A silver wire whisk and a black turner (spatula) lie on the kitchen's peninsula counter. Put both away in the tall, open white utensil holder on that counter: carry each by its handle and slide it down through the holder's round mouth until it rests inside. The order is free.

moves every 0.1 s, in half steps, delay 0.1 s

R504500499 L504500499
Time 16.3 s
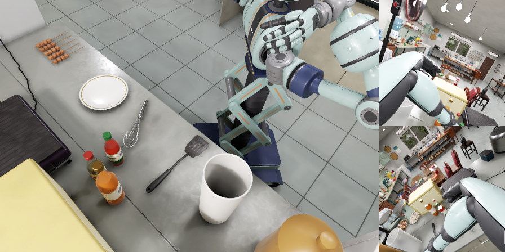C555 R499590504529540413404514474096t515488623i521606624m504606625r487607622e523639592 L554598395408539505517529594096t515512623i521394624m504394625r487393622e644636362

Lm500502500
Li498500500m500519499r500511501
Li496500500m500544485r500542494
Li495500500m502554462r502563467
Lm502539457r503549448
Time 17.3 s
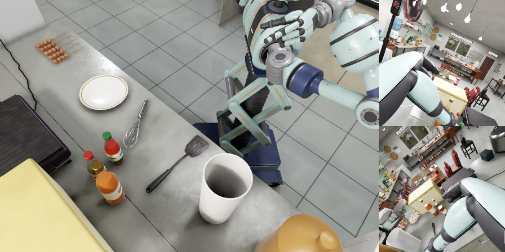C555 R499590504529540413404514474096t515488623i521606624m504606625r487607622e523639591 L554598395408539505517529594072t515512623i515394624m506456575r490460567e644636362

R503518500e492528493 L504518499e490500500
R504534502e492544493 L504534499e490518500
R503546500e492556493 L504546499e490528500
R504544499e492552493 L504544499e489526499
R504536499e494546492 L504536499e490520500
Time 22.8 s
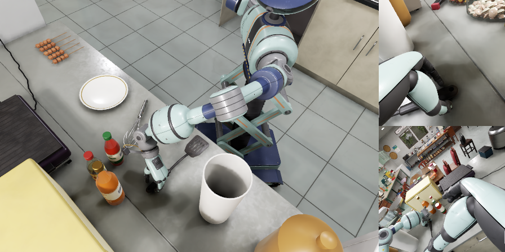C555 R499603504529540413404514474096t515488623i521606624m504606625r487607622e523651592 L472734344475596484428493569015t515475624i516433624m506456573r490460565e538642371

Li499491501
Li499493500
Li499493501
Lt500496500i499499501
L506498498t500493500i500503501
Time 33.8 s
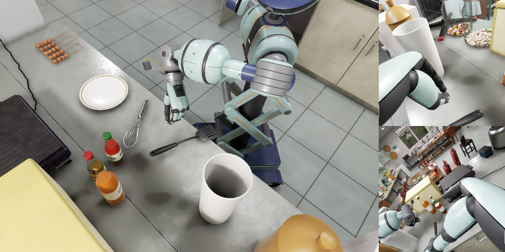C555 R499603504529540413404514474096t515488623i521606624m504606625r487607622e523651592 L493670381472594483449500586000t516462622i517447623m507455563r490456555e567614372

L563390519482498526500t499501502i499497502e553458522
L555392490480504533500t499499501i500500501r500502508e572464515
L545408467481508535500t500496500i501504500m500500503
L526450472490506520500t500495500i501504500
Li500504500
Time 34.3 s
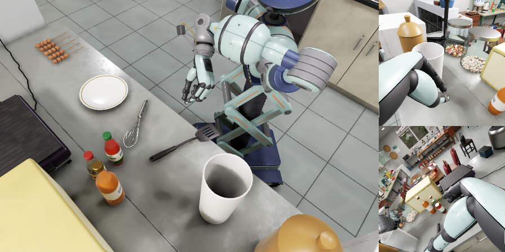C555 R499603504529540413404513474096t515488623i521606624m504606625r487607622e523651592 L504646379448581472452499587000t515461624i517446625m506457574r490460566e588609370

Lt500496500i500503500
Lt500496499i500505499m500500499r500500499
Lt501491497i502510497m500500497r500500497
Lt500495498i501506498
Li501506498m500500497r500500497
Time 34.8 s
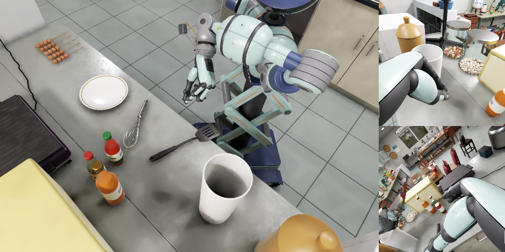C555 R499603504529540413404514474096t515488623i521606624m504606625r487607622e523651592 L504646379449581472451499587000t515459624i517448626m506457572r490460564e587609371

Lm500500497r500499497
Lm500500497
R501500502 L500500500500502500500i501504499
L493500501497508502500t500503500i500496501m500500501r500500501
L482502499492516503500t500518501i499481501m500500504r500501503
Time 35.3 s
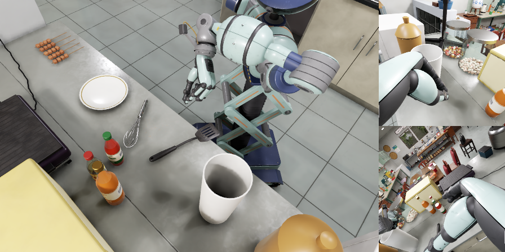C555 R498603504529540413404514474096t515488623i521606624m504606625r487607622e523651592 L502646379447581473454500589000t515460624i517447626m506457569r490459561e587609370

L465506497486526505500t500528500i498472500m500500505r500501505
L450512498483536508500i498474499m500500504
L446516502481542508500i499486498
L444516503479544509500i500496499
L448516505478544507500
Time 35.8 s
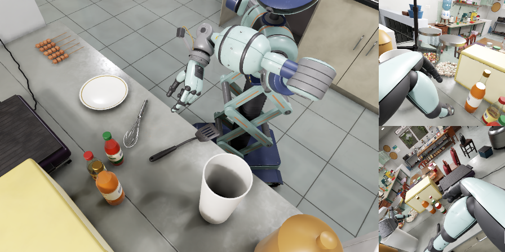C555 R498603504529540413404514474096t515488623i521606624m504606625r487607622e523651592 L489649379435573479484513598035t515487624i515418625m506457574r490460566e585614366

L451518505479544506500
L452518507479544506500
L455520510478544504500
L457524510477544503500
L462526509478546502500
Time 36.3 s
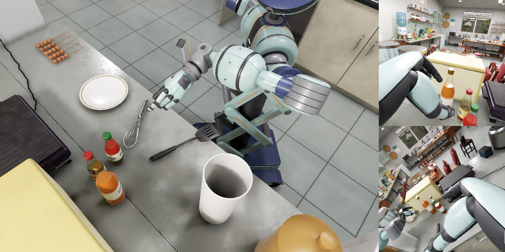C555 R499603504529540413404514474096t515488623i521606624m504606625r487607622e523651592 L474655382427568493522533592035t515488624i515418625m506457574r490460566e584622360

L467526510480544500500
L470526511479544499500
L473530511479544499500
L477532510479544499500
L481532508479544496500
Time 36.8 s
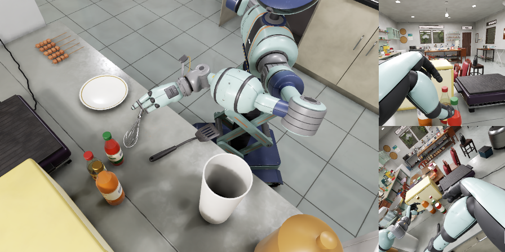C555 R499603504529540413404514474096t515488623i521606624m504606625r487607622e523651592 L465663386428569509556549567035t515488624i515418625m506457574r490460566e585635352

L485534507479544493500
L489536506479544493500e486502501
L494538505479544493500
L495538504480544490500
L497540502480544488500
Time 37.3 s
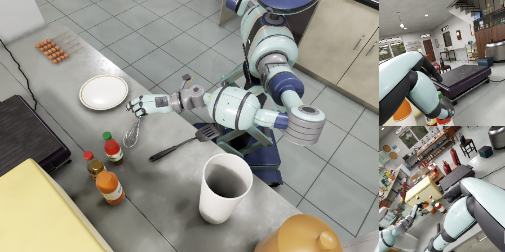C555 R499603504529540413404514474096t515488623i521606624m504606625r487607622e523651592 L461674389440577522579554529035t515488624i515418625m506457574r490460566e587637351

L501542502480544488500
L504544502482544486500
L506546498483544485500
L509548495483544485500
L512550493483542485500
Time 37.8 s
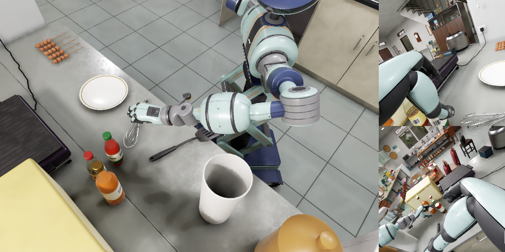C555 R499603504529540413404514474096t515488623i521606624m504606625r487607622e523651592 L462687389461588527589544485035t515488624i515418625m506457574r490460566e579625359

L514552489484542482500
L517554486485544481500e412502530
L519556485487544480500
L520556480488542479500
L521554478488542479500
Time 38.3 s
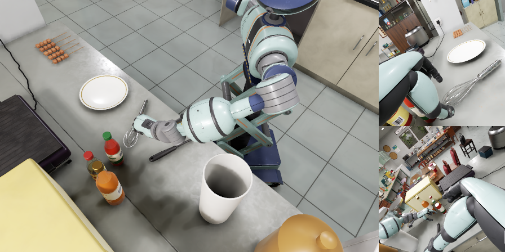C555 R499603504529540413404514474096t515488623i521606624m504606625r487607622e523651592 L466703385488596525580524446035t515488624i515418625m506457574r490460566e563624365

L523554477488542479500
L523556474490542477500e411556519
L524556472492540476500e416570512
L524556469493536478500
L519550475495526484500
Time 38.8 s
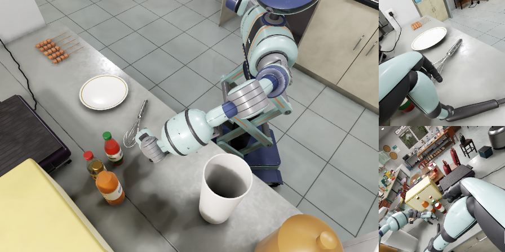C555 R499603504529540413404514474096t515488623i521606624m504606625r487607622e523651592 L472719377516597516557504418035t515488624i515418625m506457574r490460566e547635368

L513538487495516491500
L509520495
L506504501500502500500
L506496501500500500500
hold
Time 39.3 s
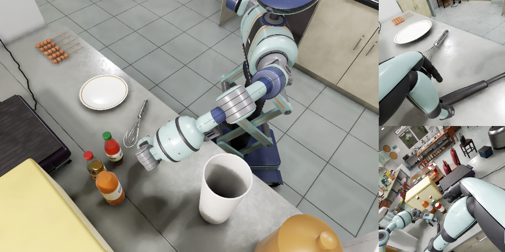C555 R499603504529540413404514474096t515488623i521606624m504606625r487607622e523651592 L474724375521597513551500414035t515488624i515418625m506457574r490460566e543639369

L503500500t500497500i500502500
L504514502500502500500t500494500i500505500
L505526504i500505500
L507536502498502501500t500496500i500504500
L506536501t501483497i501516497m500500498r500500498
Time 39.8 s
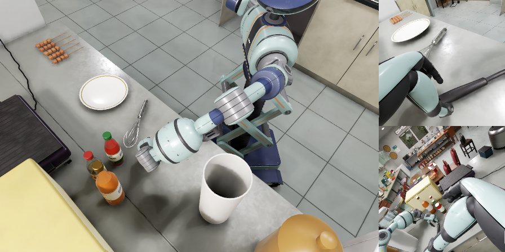C555 R499603504529540413404514474096t515488623i521606624m504606625r487607622e523651592 L474730375522597512550500413027t515482624i515423625m506457574r490460566e541642369

L506532501t500499500i500503500m500499500r500500501
L506524501500500500500t500504501i500496501m500500501r500500501
L506512501r500500501
Lt499506501
Lt499506500i499494500
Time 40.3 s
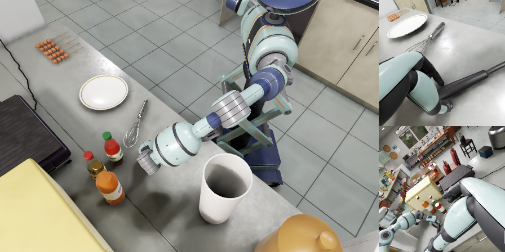C555 R499603504529540413404513474096t515488623i521606624m504606625r487607622e523651592 L474734376521597512550500413021t515478624i516428625m506457575r490460566e540645368

Lt499507500i499494500
Li499493500
Lt499503501i499496501
L506502498t499497501i499502501
L506496498t500496500i500503500
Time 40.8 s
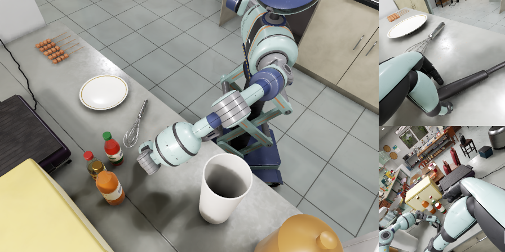C555 R499603504529540413404513474096t515488623i521606624m504606625r487607622e523651592 L474734376521597512550500413024t515480625i515426626m506457575r490460566e540645368

Lt500495500i500505500
L503496498t500495500i500506500
Lt500496500
Lt500496500i500506500
Lt500495500i500506500
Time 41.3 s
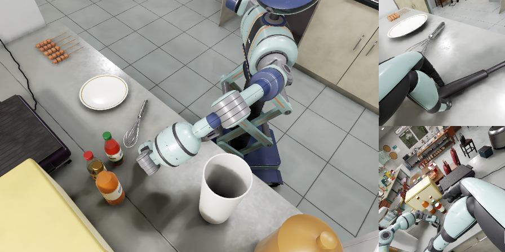C555 R499603504529540413404514474096t515488623i521606624m504606625r487607622e523651592 L474734375522597512550500413013t515473624i515433626m506457575r490460566e540645368

Li501506500
Lt500498499i500504499
Lt501487496i502514495m500500498r500500498
Lt502477492i504523491m500500497r500500497
Lt503471489i505527488m500500497r500500497
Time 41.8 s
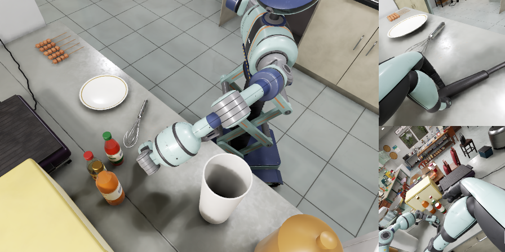C555 R499603504529540413404514474096t515488623i521606624m504606625r487607622e523651592 L474734375522597512550500413010t516471624i516437625m506457573r490460564e540645368

Li504526489m500500497r500500497
Li504527489m500500497r500500497
Lm500500497r500500497
L505484504496500505500m500500497r500500497
L505464506494502512500
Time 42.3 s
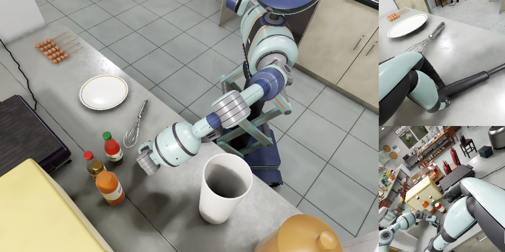C555 R498603504529540413404514474096t515488623i521606624m504606625r487607622e523651592 L474733375521597511550500413009t515470624i515437625m506456568r490460560e541644368

L504434512490504520500i505527488m500500497r500499497
L504414518485506527500
L507394525481508535500m500500497e552432502
L509384531479510539500r500499499e566436500
L511380534479512542500
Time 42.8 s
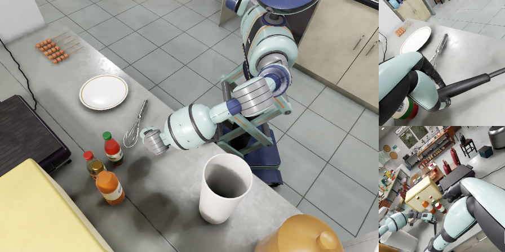C555 R498603504529540413404514474096t515488623i521606624m504606625r487607622e523651592 L473711380494600497544500410009t515470624i517437625m507456564r490459557e558625366

L515384536480512543500m500499499r500498499
L519392538480512543500
L524396537482514545500
L530404535483514544500
L533412533485512542500
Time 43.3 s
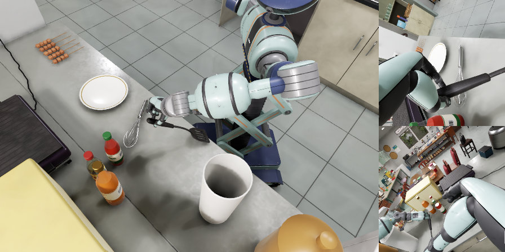C555 R499603504529540413404514474096t515488623i521606624m504606625r487607622e523651592 L476682390454587483534500406009t515470624i517437625m507455563r490457556e584613368

L536422530486510544500t505473489
L541428526486510547500
L546424523486510547500
L548414516487508545500
L549402498489504544500
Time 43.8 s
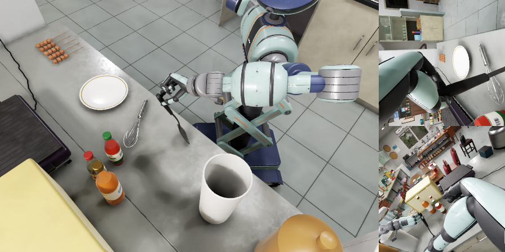C555 R499603504529540413404514474096t515488623i521606624m504606625r487607622e523651592 L485661396421557479526499403009t516470624i517437625m507455563r490457556e609616366

L549396475489500541500
L546398452491498537500
L543406431493498533500
L536410419495496526500
L532410414499496518500
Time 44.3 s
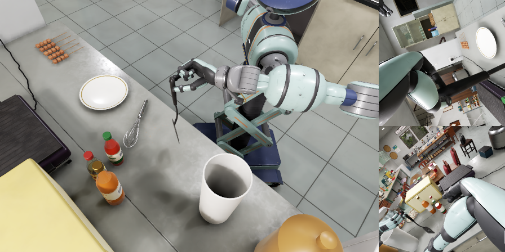C555 R499603504529540413404514474096t515488623i521606624m504606625r487607622e523651592 L496634382407527475527501404009t517470624i517437625m507455563r490457556e629630362

L530408418500498513500
L531406423501500512500
L534404423503500510500e468508479
L535402425503500510500
L539400429503502508500
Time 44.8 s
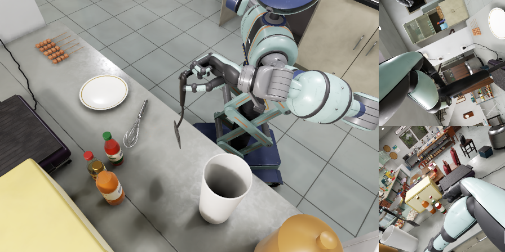C555 R499603504529540413404514474096t515488623i521606624m504606625r487607622e523651592 L504608361405517475526506404009t517470624i517437625m507455563r490457556e629635359

L542400434505502506500
L546400436
L551400435504500502500
L561410432504498499500
L570424428501494494500
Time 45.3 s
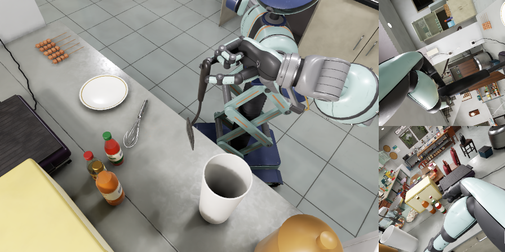C555 R498603504529540413404514474096t515488623i521606624m504606625r487607622e523651592 L516583343404517477525510404009t517470624i517437625m507455563r490457556e622628360

L575450427495486491500
L576480428491482489500
L566500441490482490500
L547510456491484492500
L526510475494488495500
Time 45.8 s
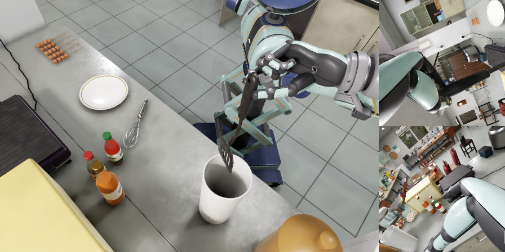C555 R499603504529540413404514474096t515488623i521606624m504606625r487607622e523651592 L533578326410523463538501407009t517470624i517437625m507455563r490457556e621621365

L513504490
hold
hold
hold
hold
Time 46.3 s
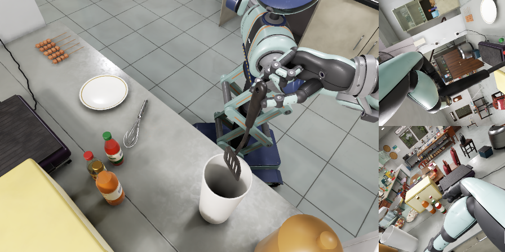C555 R498603504529540413404514474096t515488623i521606624m504606625r487607622e523651592 L534579325411523461540499408009t517470624i517437625m507455563r490457556e622621365

L504500502
L502500503
hold
hold
L496516495
